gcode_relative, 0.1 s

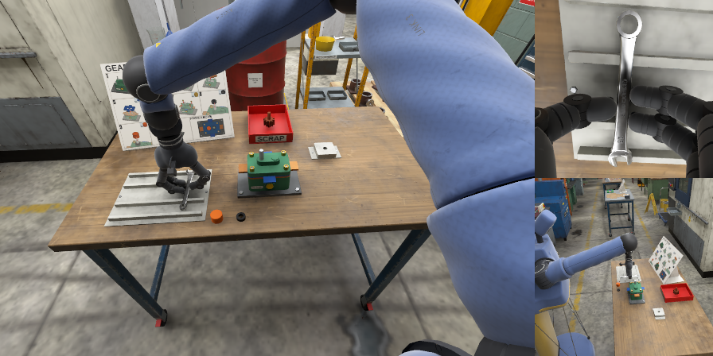R 701 114 19, 2 0 -100, 14 99 0, 12, tips 0 -19 159, 15 15 160, -15 15 160. Base. Head -12 45. Camera 137 -20 585, 69 -15 -71, -21 -98 0

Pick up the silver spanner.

G91 G1 X-1.2 Y0.1 Z-0.4 A0.8 B0.1 C0.0 S22.4
M100 (index) 0.0 1.9 0.1
M100 (middle) 0.0 1.7 0.0
